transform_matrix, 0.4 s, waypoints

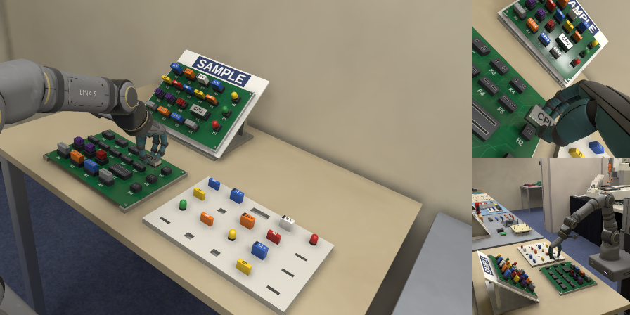R 523 92 67, 2 1 -100, 100 -1 2, 16, tips 12 25 105, 20 53 106, 5 54 105. Base. Camera -52 -471 581, 74 43 -52, 57 -81 14
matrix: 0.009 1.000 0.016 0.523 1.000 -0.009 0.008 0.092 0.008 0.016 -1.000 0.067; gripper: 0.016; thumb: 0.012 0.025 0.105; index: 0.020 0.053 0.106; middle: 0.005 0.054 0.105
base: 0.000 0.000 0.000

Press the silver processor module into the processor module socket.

matrix: 0.015 1.000 0.014 0.491 1.000 -0.015 0.014 0.158 0.014 0.014 -1.000 0.042; gripper: 0.001; thumb: 0.015 0.046 0.097; index: 0.018 0.041 0.102; middle: 0.005 0.045 0.102
